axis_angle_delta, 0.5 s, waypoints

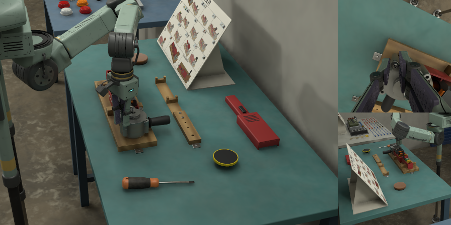R 454 -238 103, 0 0 -100, -37 93 0, 15. Base. Camera 178 -1494 974, 26 79 -55, 95 -30 3

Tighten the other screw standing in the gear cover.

position: 0.6 -0.3 0.0; rotation: 0.00 0.00 1.00 69.3; gripper: 1.5
